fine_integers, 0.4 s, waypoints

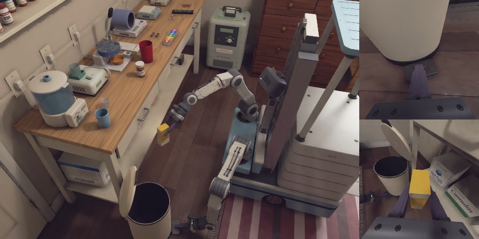R 720 288 533, 46 69 -56, 85 -53 5, 39. L 554 585 29, 83 9 -56, 11 -99 0, 0. Camera 310 1241 1668, 22 -67 -71, -96 -30 -1
71978,28776,53293,-21271,-12236,-11747,3883,55441,58535,2933,-27179,-1476,-14529,0

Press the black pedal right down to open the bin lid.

70927,36638,52395,-19470,-12073,-12109,3369,55475,58196,1882,-27436,-1546,-14213,0
